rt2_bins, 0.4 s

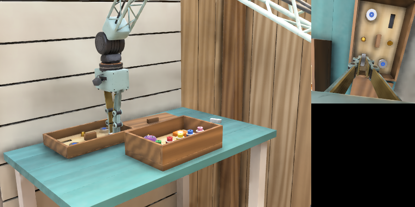R 618 -740 49, 0 0 -100, 66 -75 0, 15. Base. Camera 442 604 484, 1 -97 -24, -100 0 -2

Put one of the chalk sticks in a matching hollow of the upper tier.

0 128 128 121 128 128 128 255 128 128 128
